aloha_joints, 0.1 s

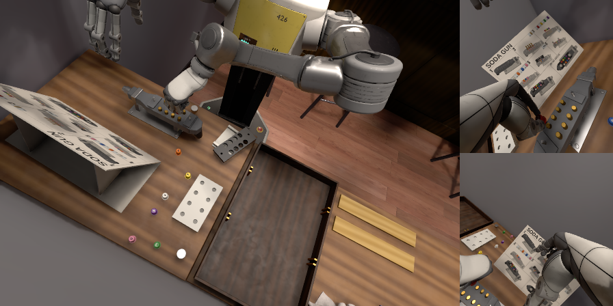R joints 90 81 -42 109 -91 98 -130, 514 -259 374, 0 0 -100, 100 0 0, 104, tips 9 -10 133, 25 112 135, 7 113 135, -11 113 131. L joints 109 30 -92 125 60 -67 100, 492 -148 154, 0 1 -100, -87 49 1, 3, tips 16 -38 134, 17 -64 135, 7 -49 68, -11 -47 60. Torso joints 654. Base. Camera 882 40 766, -46 1 -89, -34 92 19
[1.910, 0.527, -1.607, 2.183, 1.046, -1.162, 1.739, 0.02, 0.016, -0.038, 0.134, 0.017, -0.064, 0.135, 0.007, -0.049, 0.068, -0.011, -0.047, 0.060, 1.562, 1.405, -0.731, 1.907, -1.587, 1.716, -2.269, 1.00, 0.009, -0.010, 0.133, 0.025, 0.112, 0.135, 0.007, 0.113, 0.135, -0.011, 0.113, 0.131, 0.654, 0.000, 0.000, 0.000]

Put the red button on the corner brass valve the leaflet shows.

[1.887, 0.520, -1.618, 2.187, 1.012, -1.162, 1.754, 0.00, 0.020, -0.068, 0.120, 0.023, -0.034, 0.120, 0.006, -0.049, 0.068, -0.011, -0.046, 0.060, 1.563, 1.406, -0.730, 1.908, -1.587, 1.716, -2.268, 1.00, 0.009, -0.010, 0.133, 0.025, 0.112, 0.135, 0.007, 0.113, 0.135, -0.011, 0.113, 0.131, 0.654, 0.000, 0.000, 0.000]
